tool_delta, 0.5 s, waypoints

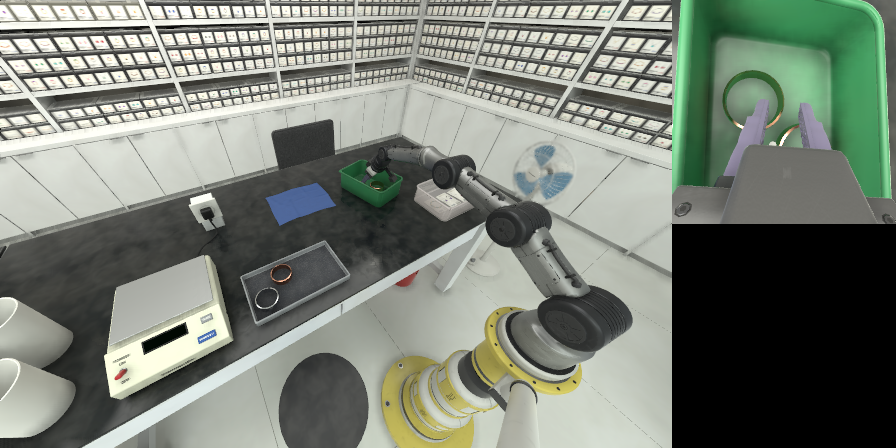R 139 572 888, -21 82 53, 74 -22 63, 30. Camera 1410, 0 69 72, 100 0 0

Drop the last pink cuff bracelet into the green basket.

R526505455500500500500
